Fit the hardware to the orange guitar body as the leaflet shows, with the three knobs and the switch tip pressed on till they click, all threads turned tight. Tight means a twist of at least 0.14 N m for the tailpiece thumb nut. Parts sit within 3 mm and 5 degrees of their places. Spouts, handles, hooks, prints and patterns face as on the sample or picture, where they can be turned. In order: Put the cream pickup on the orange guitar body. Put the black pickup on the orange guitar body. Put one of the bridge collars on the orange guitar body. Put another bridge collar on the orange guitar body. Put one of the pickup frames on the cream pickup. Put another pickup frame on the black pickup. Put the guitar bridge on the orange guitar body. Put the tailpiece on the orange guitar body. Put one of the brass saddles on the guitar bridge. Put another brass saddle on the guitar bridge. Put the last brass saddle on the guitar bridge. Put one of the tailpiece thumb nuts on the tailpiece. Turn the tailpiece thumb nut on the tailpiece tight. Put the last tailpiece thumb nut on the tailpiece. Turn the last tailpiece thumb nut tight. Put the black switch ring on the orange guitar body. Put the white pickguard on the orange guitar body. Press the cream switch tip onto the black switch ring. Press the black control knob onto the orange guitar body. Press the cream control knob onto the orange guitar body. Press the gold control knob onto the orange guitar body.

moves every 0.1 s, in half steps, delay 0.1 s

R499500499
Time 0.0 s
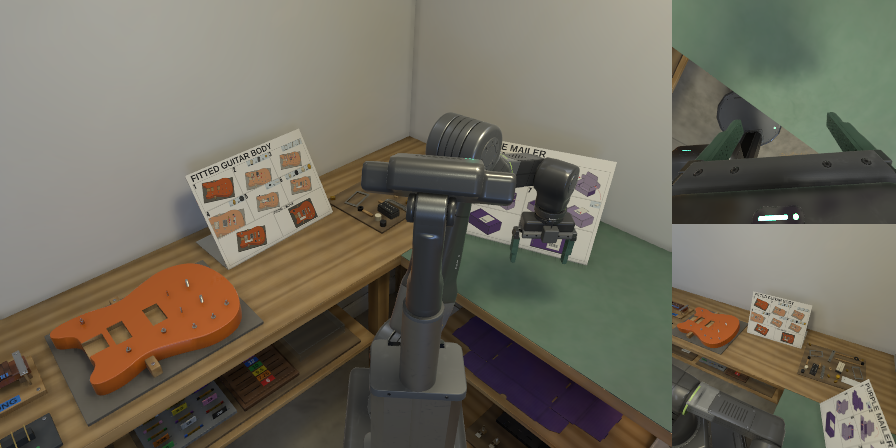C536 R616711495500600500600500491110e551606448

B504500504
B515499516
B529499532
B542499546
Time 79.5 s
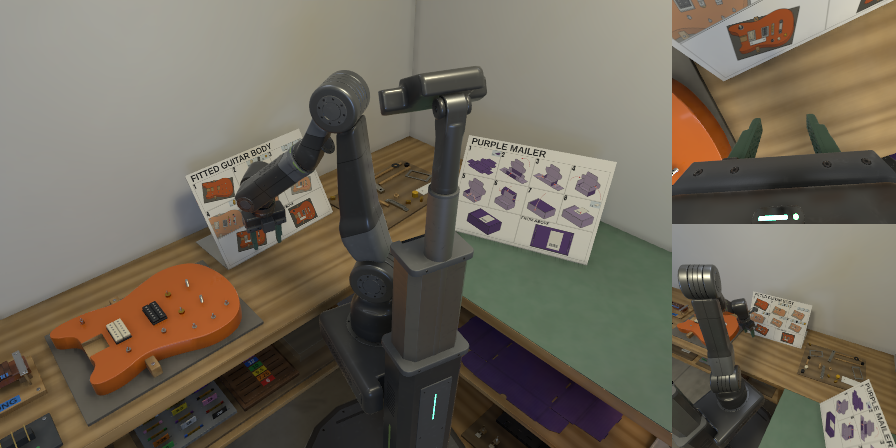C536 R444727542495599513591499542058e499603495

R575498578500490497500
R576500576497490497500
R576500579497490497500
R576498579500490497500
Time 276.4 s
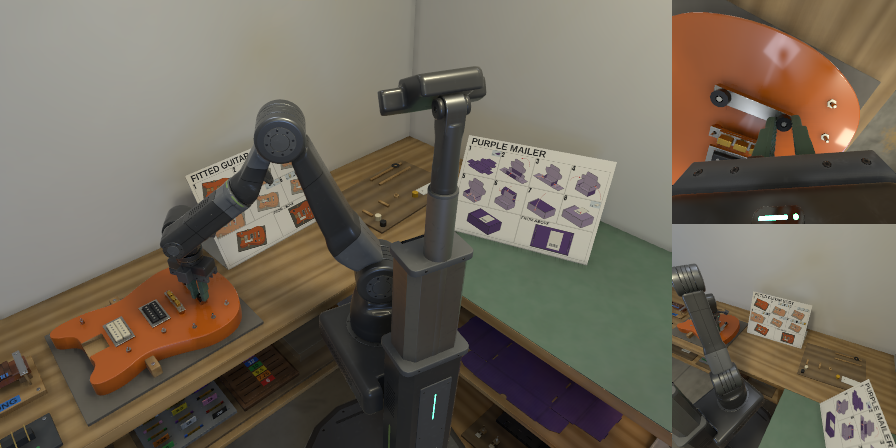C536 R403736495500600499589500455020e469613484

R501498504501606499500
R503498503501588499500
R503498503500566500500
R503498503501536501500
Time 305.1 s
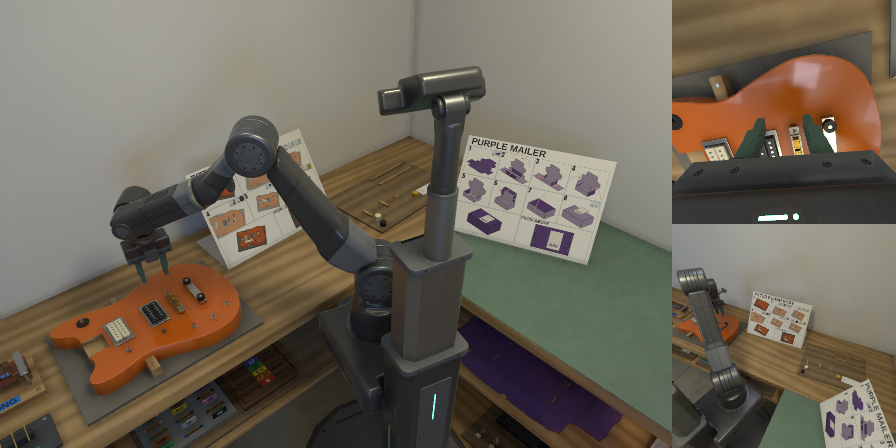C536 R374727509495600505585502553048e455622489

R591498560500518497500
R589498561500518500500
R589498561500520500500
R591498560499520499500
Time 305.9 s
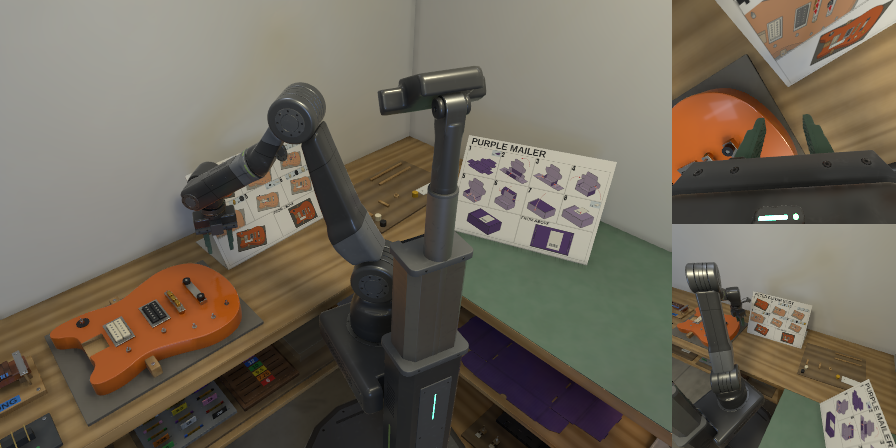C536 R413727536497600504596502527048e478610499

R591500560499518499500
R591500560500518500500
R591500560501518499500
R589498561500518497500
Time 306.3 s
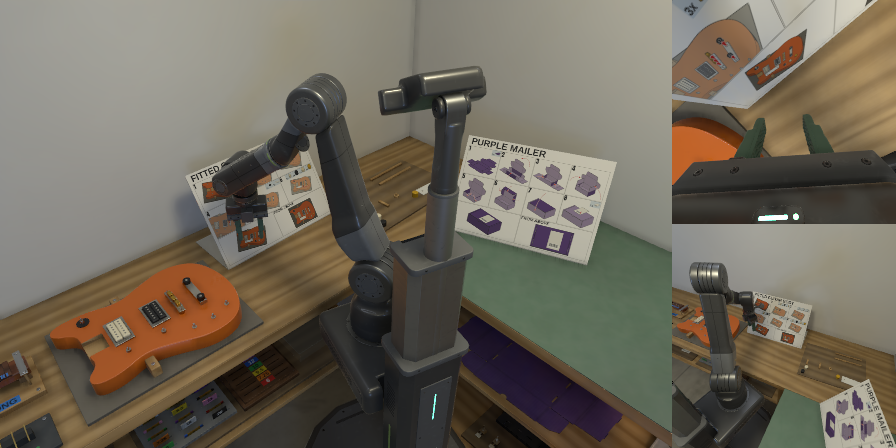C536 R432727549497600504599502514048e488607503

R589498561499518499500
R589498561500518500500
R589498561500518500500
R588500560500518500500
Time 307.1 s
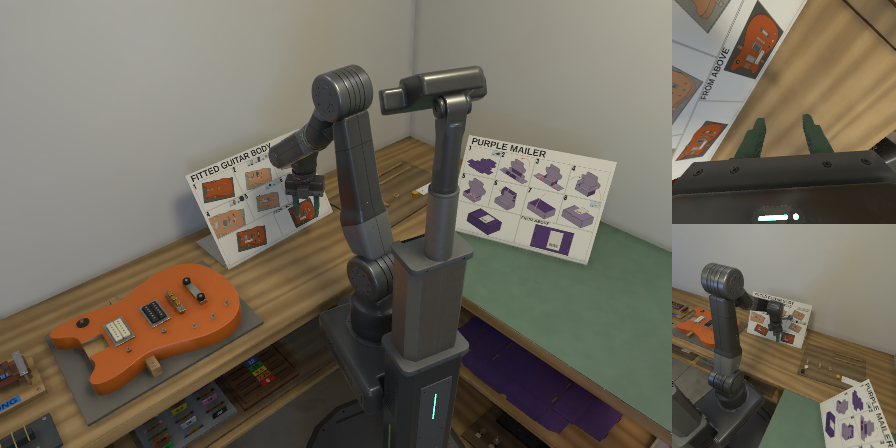C536 R471726575498600503599502486048e500606511

R589500561501518499500
R589500561501518499500
R588498560499518499500
R587498561499520499500
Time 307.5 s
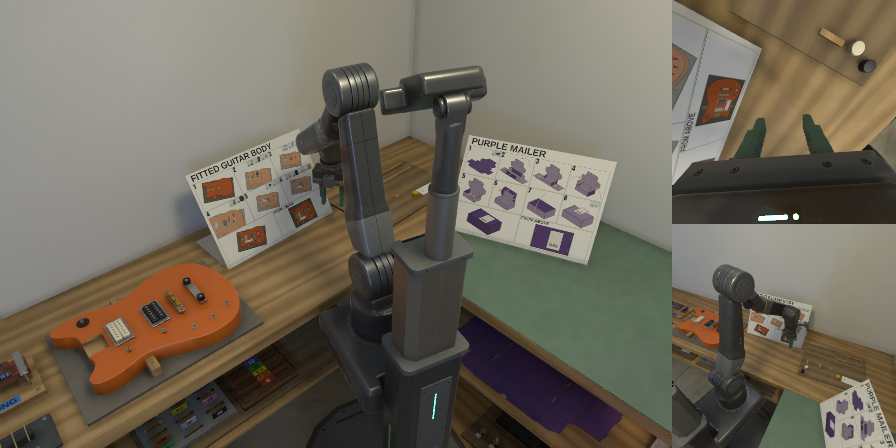C536 R491727589499600503596502472048e505607519

R588500563501520499500
R589500561501518499500
R589498561499518499500
R588498560499518499500
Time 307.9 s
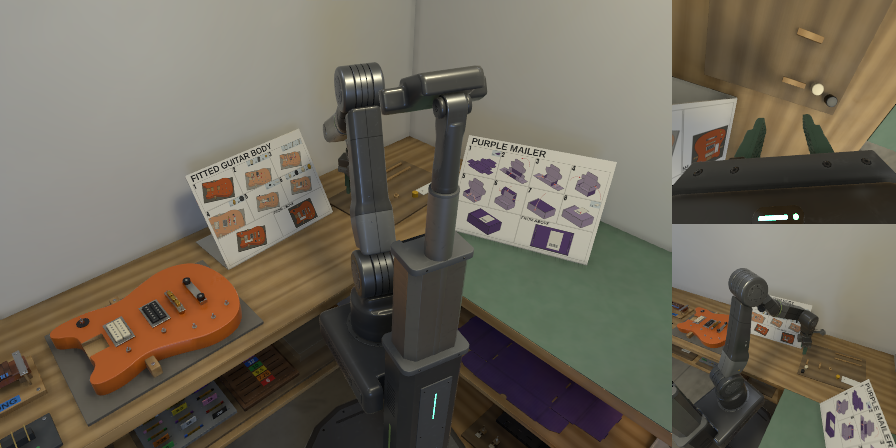C536 R511727602499600502591502459048e510610529

R588500560501518499500
R588500560501518499500
R588498560500518500500
R587498558499518499500
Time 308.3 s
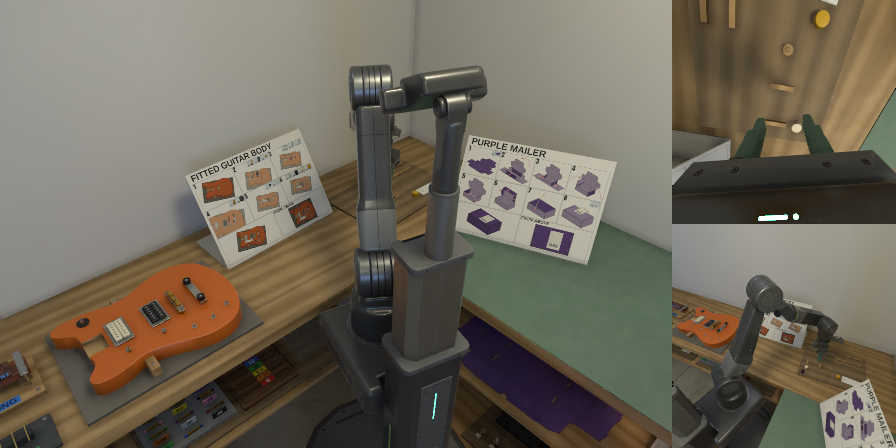C536 R530727616500600501584501446048e517615540

R588498557499518499500
R588498557501518499500
R588500557501518499500
R587504558500518500500
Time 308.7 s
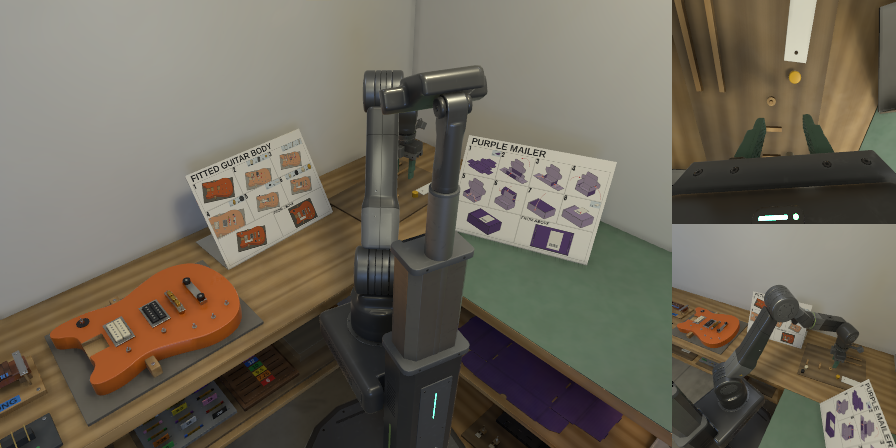C536 R550727629500600500576500435048e525623552

R587516558500518500500
R582532554501518499500
R567548544500514497500
R546554531500510500500
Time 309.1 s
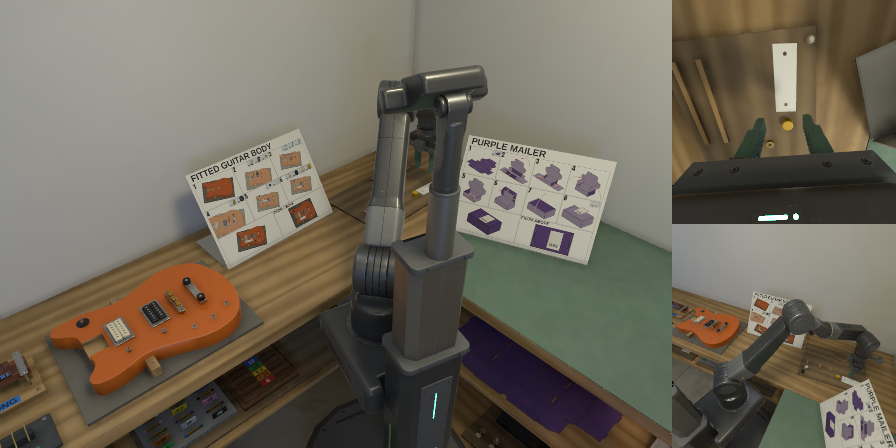C536 R569731642500600500567500425048e535635564

R522542515
R506522503501502499500
hold
R497500497
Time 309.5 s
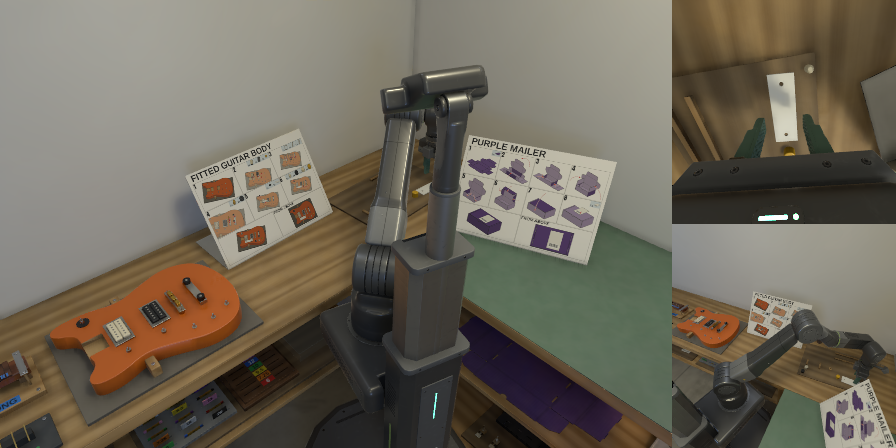C536 R576740647500600500563500422048e539643570

hold
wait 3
R497498494
R496498493
hold
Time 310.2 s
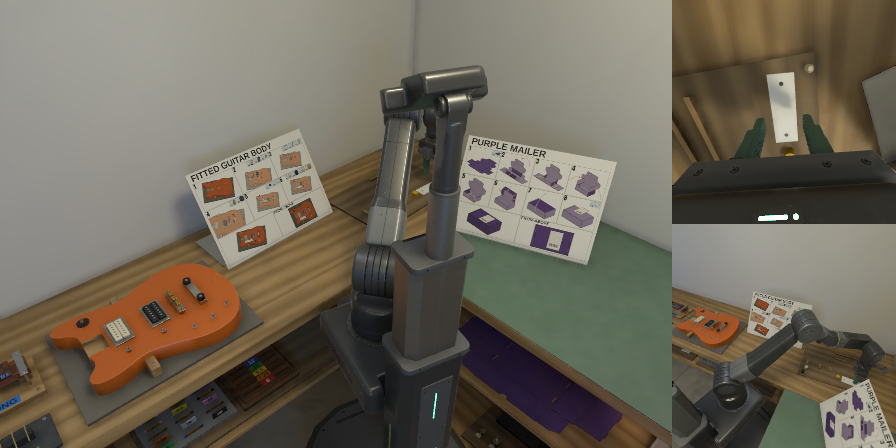C536 R575740646500600500563500422048e539643570

hold
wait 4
R499502499
R499508499
R499520499
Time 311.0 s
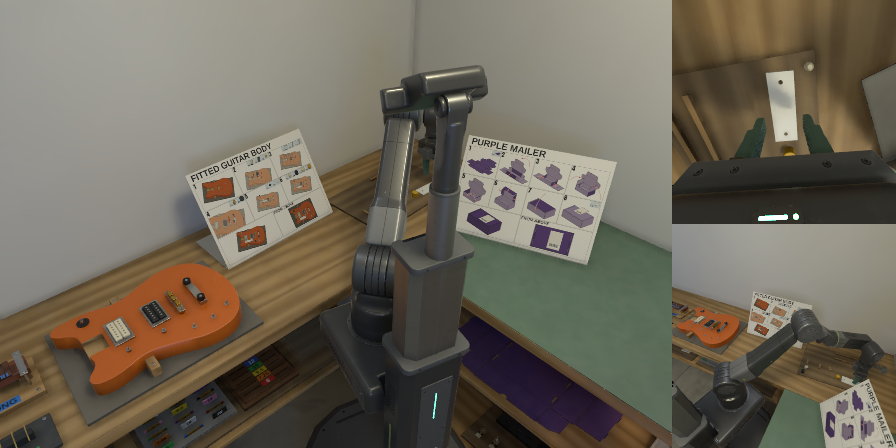C536 R575740646500600500563500422048e539642570

R500532497
R500536497
R501534499
R499524499
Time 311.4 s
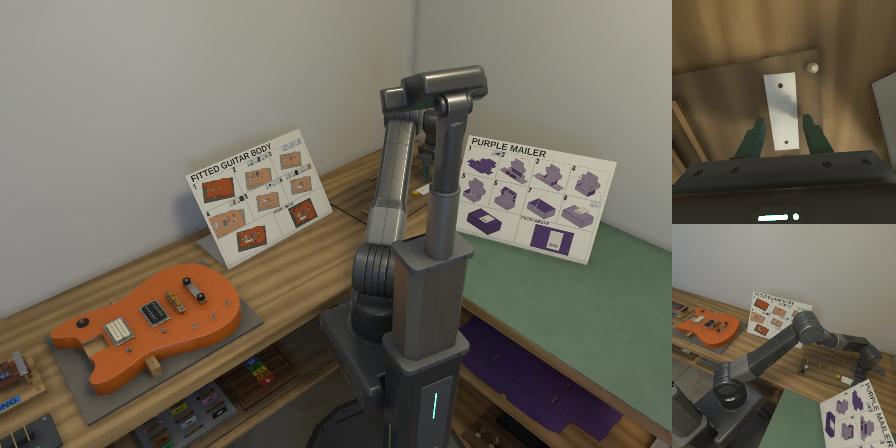C536 R575747646500600500563500422048e539645572

R499512499
R499502499
R500500497
R500498497
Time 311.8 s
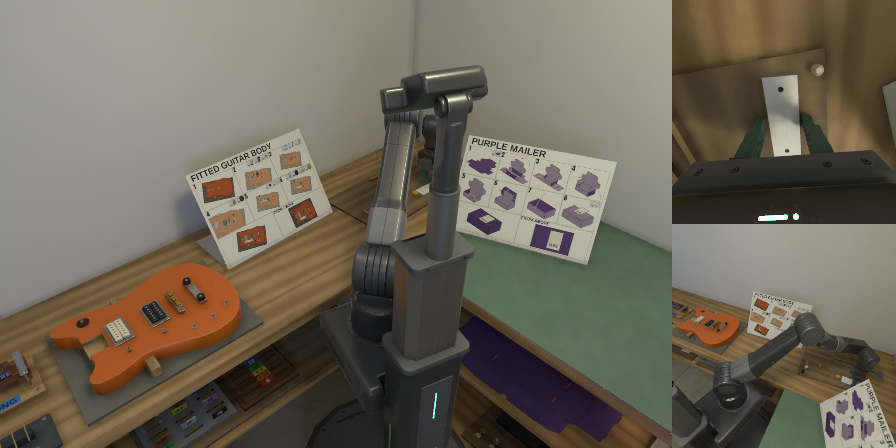C536 R575751646500600500563500422048e540647573

hold
R500498497500500500460
R499498499500500500460
R499498499500500500460
hold
R500498497500500500490
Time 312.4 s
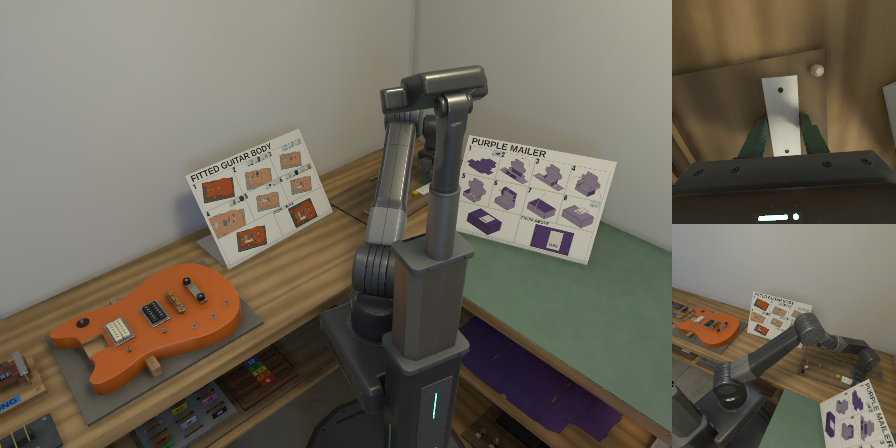C536 R575751647500600500563500422039e540647573

R500498497500500500490
R500496497501500499490
R497486497
R497470497
R497442497
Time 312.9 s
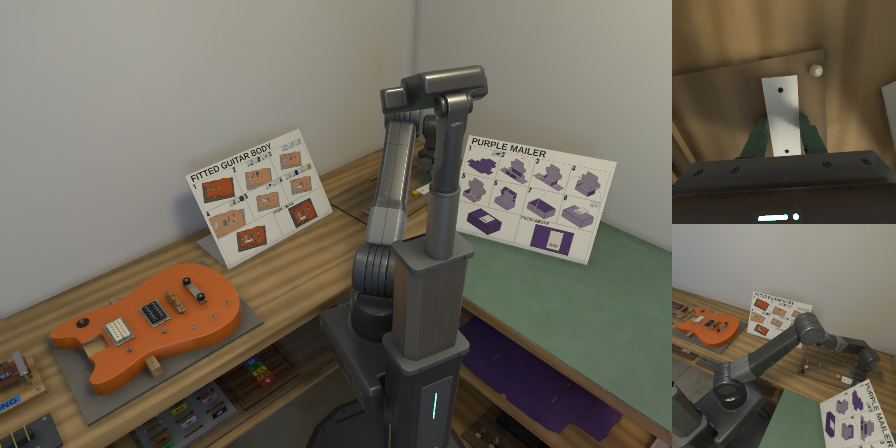C536 R575750646501600500563500422039e540646573

R494418494
R479408478
R460414461
R439442442
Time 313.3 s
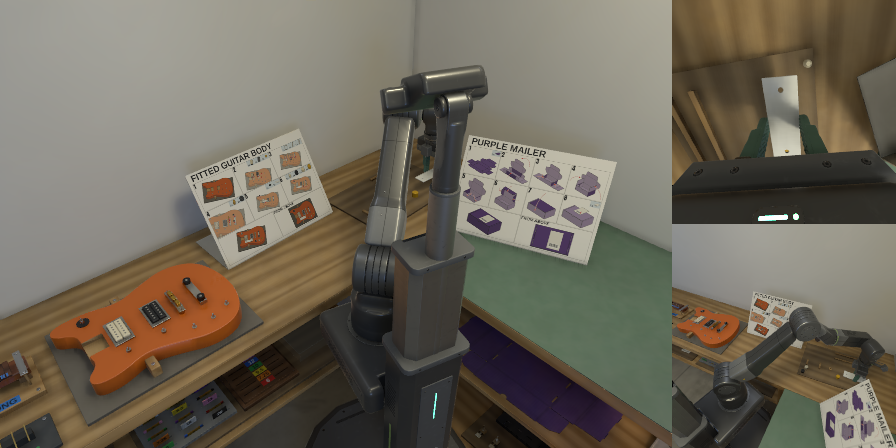C536 R573735645501600500563500422039e537638567

R426472429499500501500
R422490425
R421496424
R418498423
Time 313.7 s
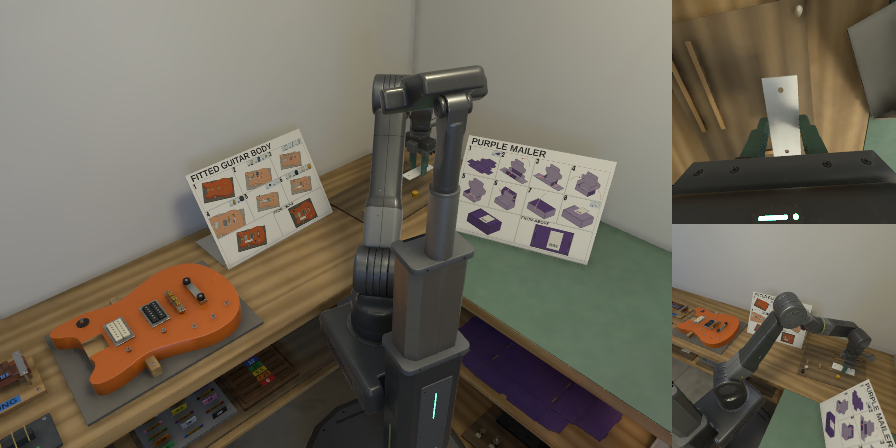C536 R558727631500600500563500422039e529625554

R419498425
R419498425
R421498424
R419498422500498500500
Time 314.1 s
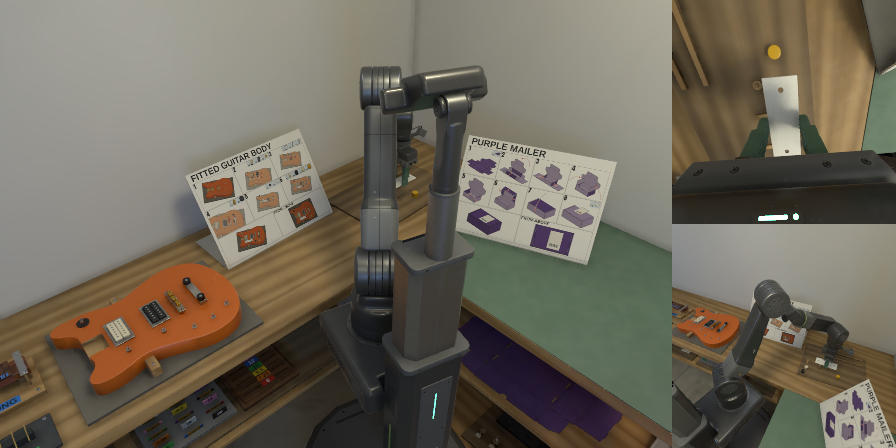C536 R541727615500600500563500422039e521615541

R419498425
R419498425
R421498424
R421498424
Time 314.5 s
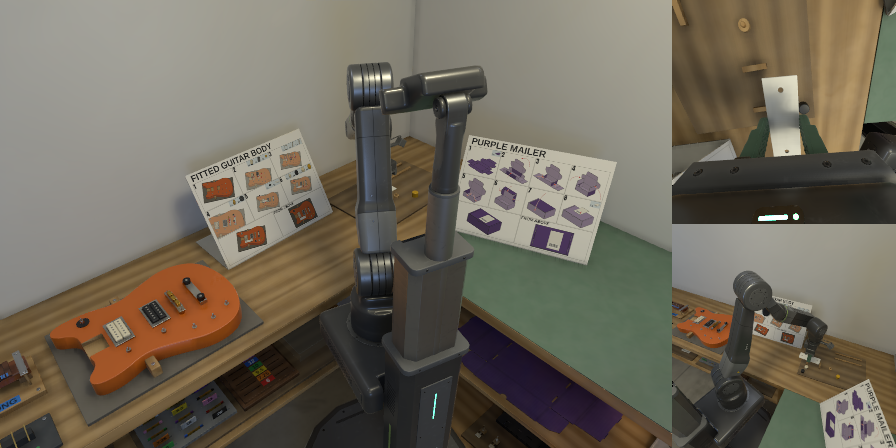C536 R523727598501600500564500423039e514609527

R419498425
R419498425
R421500426
R421500426
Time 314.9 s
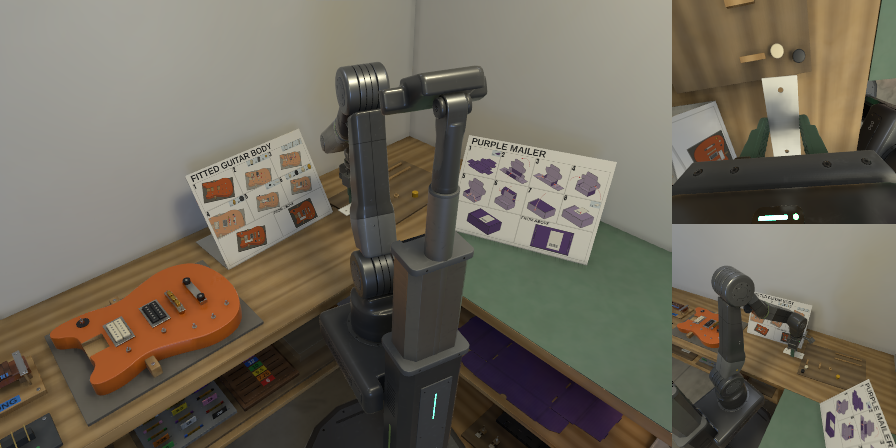C536 R505726582501600500563500423039e510605514

R421498426
R421498426
R421500426
R418500426
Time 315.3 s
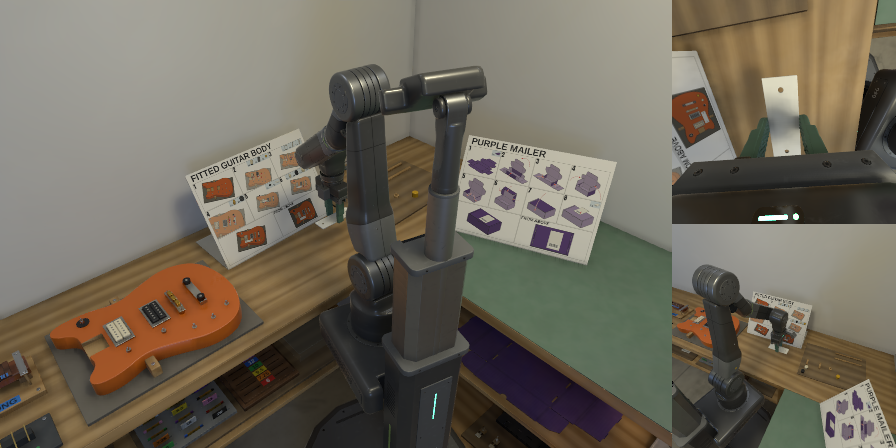C536 R488726566501600500563500423039e509603503

R418498426
R421498426
R421500426
R418500426
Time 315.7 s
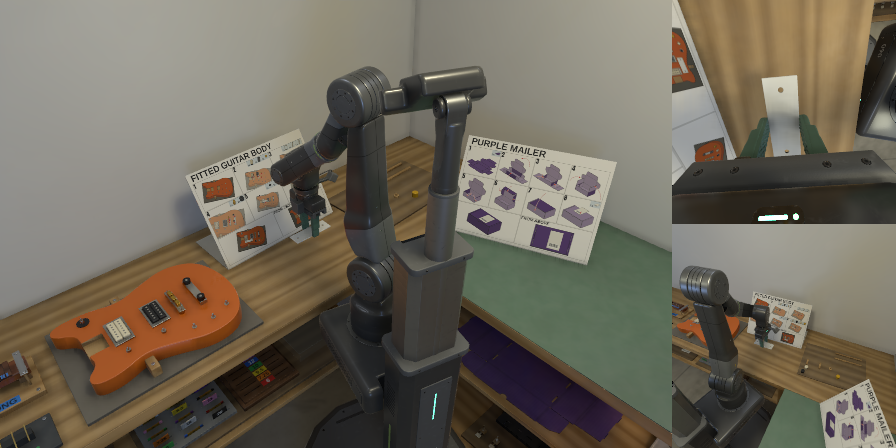C536 R471727550501600501564500423039e508602496

R418500426
R418498426
R418498426
R418500426
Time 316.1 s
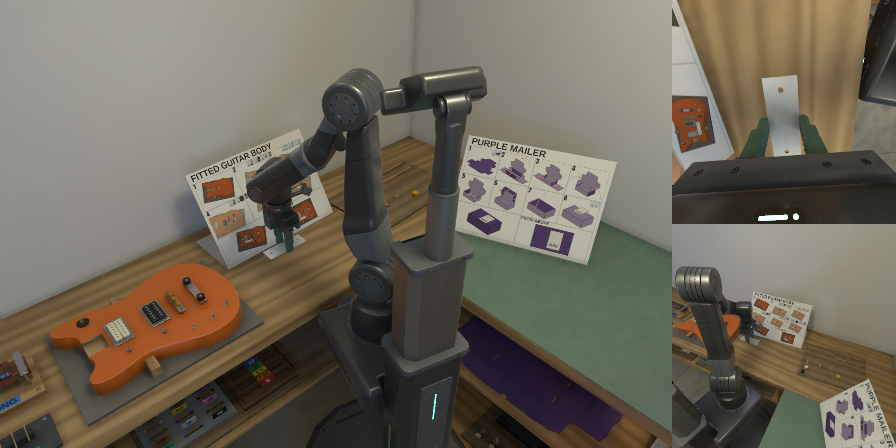C536 R453727533501600501563500423039e505603494

R418500426
R418498426
R417498428
R418500429
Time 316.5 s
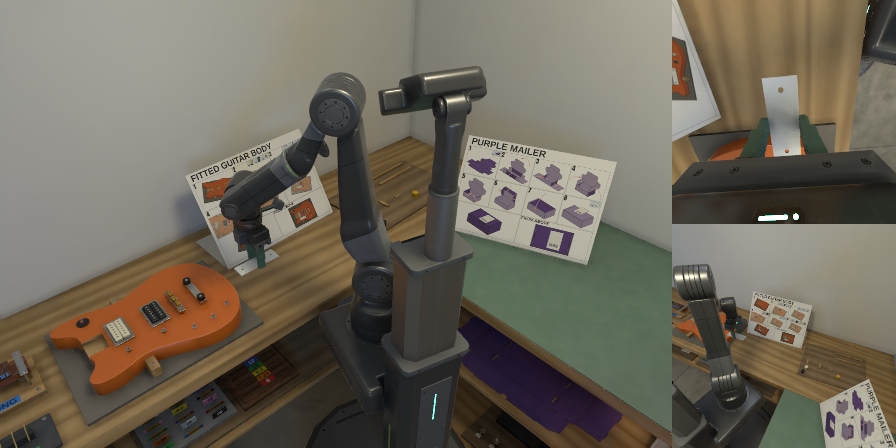C536 R436727517501600501564500423039e497604491

R419500428499498501500
R418498426
R418498426
R418500426
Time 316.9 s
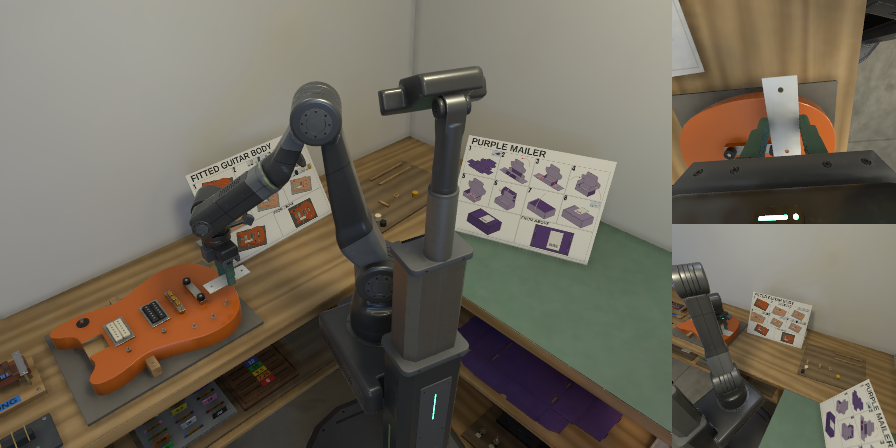C536 R418727501501600501564500423039e486607487

R419500428
R422500428
R422498428
R421498426
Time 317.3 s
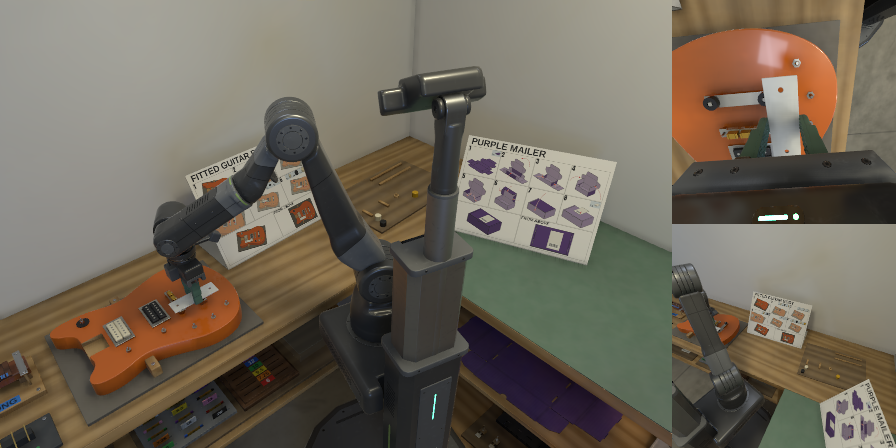C536 R400727485501600500564500423039e473612480

R422502428
R426514432
R435528438
R453532457
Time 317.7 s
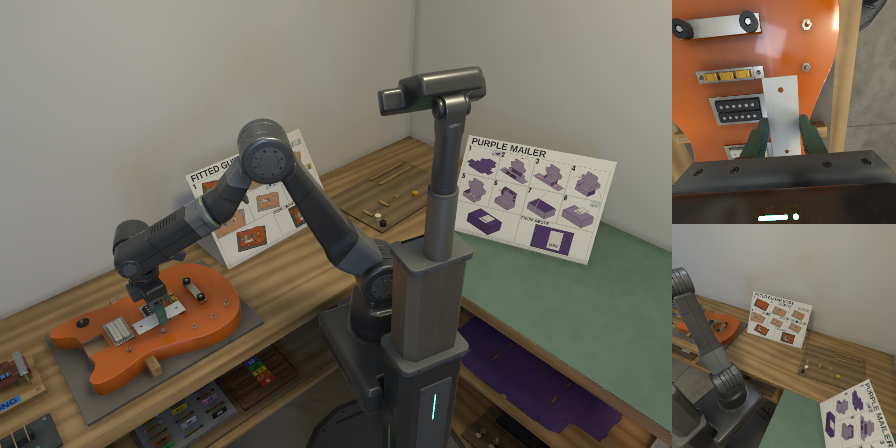C536 R383728469501600500564500423039e461620473

R475530477
R493516493
R499504499
hold
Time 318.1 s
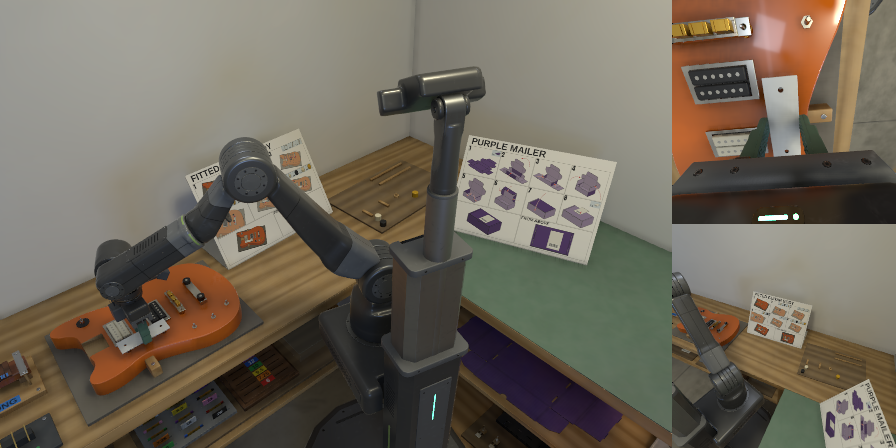C536 R376734462500600500564500423039e453625468

hold
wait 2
R504500504
R506500506
hold
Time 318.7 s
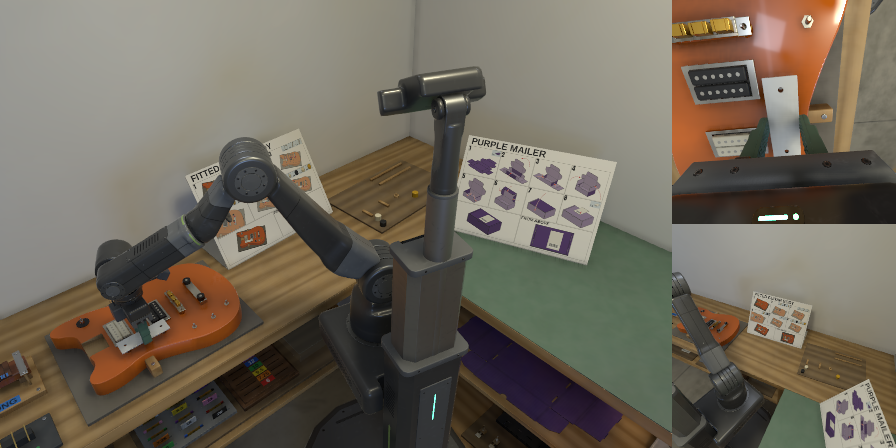C536 R376734462500600500564500423039e453625469

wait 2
R501500501
R503504503
R504506501
R503508500
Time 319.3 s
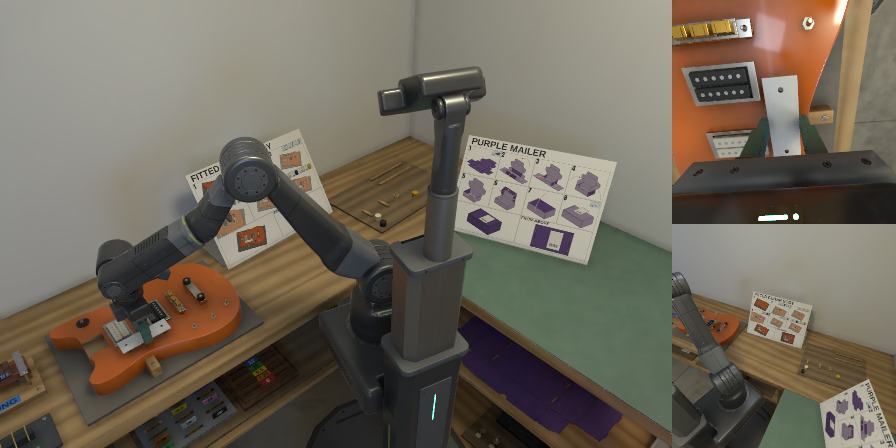C536 R376735463500600500564500423039e453625469

R500508500
R501508501
R501508501
R501508501
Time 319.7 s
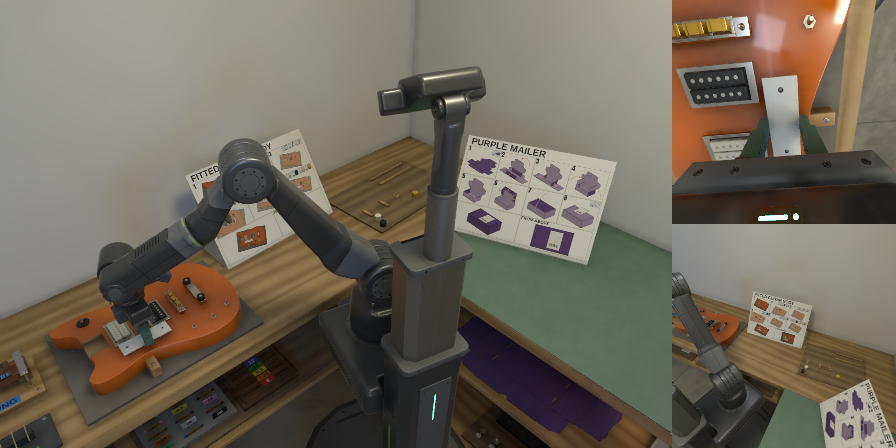C536 R376737463500600500564500423039e453626468

hold
hold
R501500501500500500510
R503500500500500500508
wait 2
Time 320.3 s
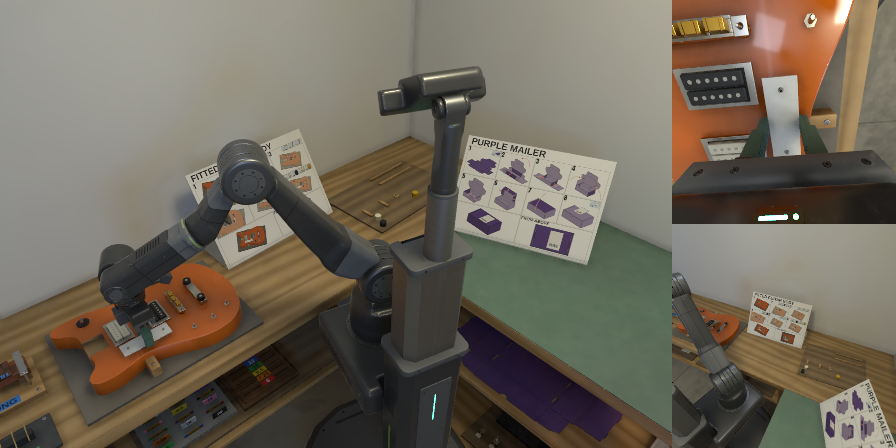C536 R376738463500600500564500423039e452626468

R501500501
hold
hold
R501484501
R501466501
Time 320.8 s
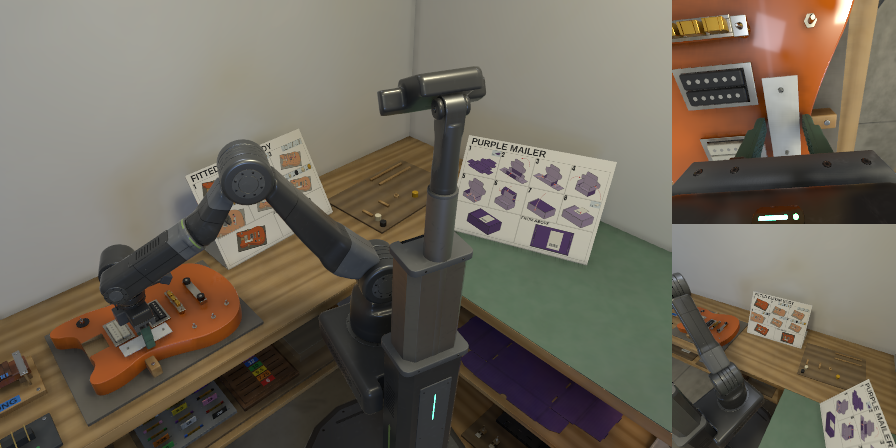C536 R376738463500600500564500423047e452626468

R501452501
R504446501
R517460514
R535482530500498500500
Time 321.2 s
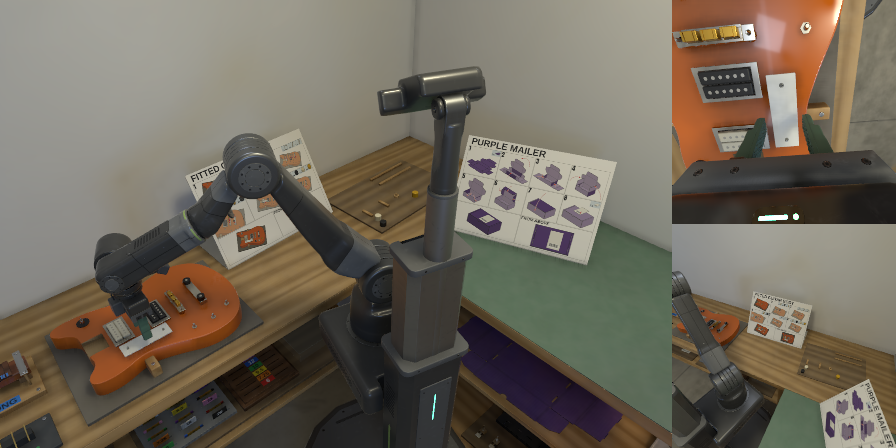C536 R376729463500600500564500423047e456623469

R556496549500496500500
R572498564500494500472
R581498572500494500500
R581500575500494500500
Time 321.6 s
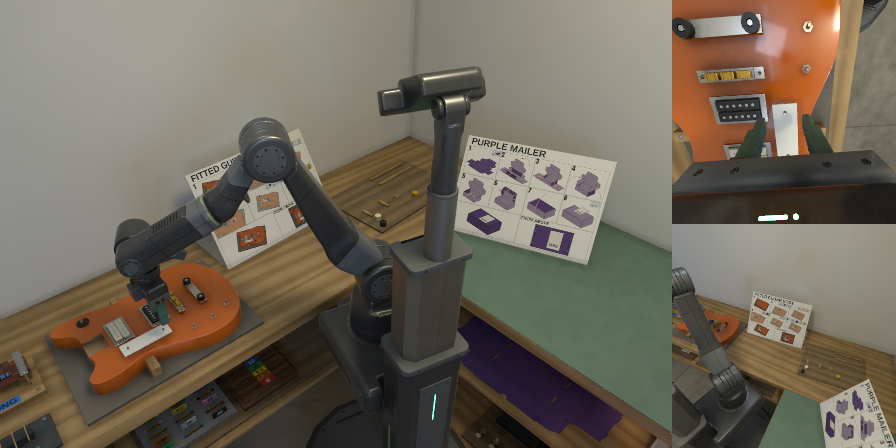C536 R387727472500600500566500425047e465617475

R579500574500494500500
R579498574501494499500
R581498575501494499500
R579500576500494500500
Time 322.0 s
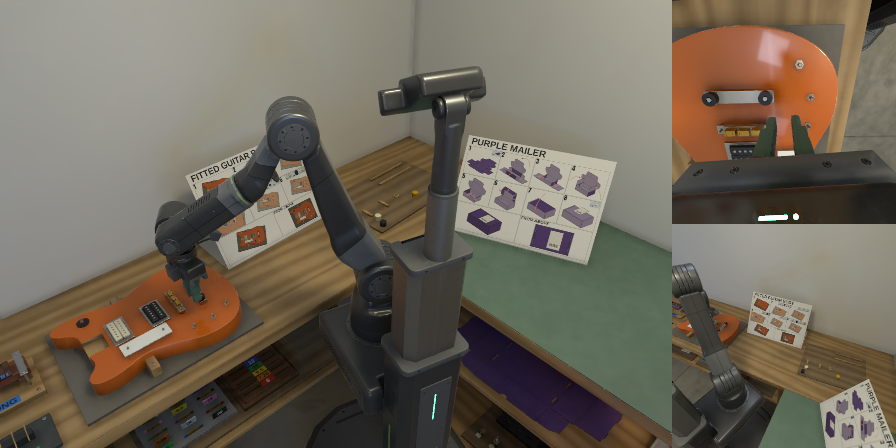C536 R405727489500600500570500428019e477610482

R579500576500494500500
R578498578501492499500
R578498578501492499500
R576498576500494500500
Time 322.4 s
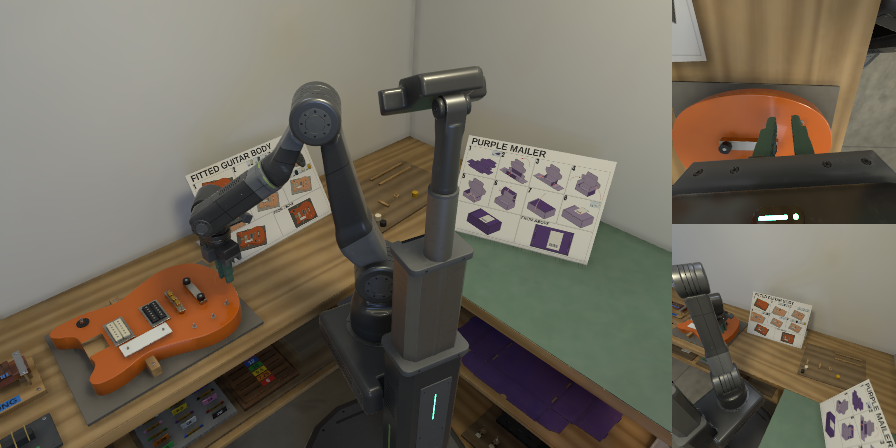C536 R422727505500600500573500432019e488606488

R576498576500494500500
R578500578501494499500
R578500578501494499500
R575498578501494499500
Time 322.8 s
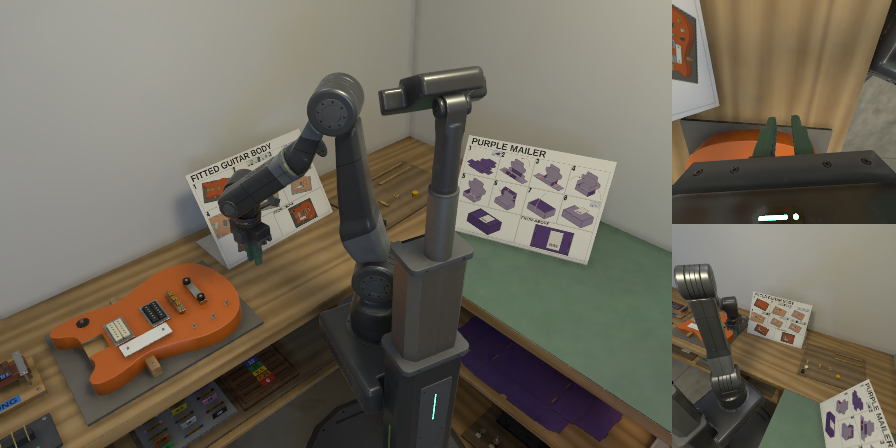C536 R439727522500600499577500436019e498604493

R576498579501494499500
R576498579501494499500
R578500578501494499500
R575500578501494499500
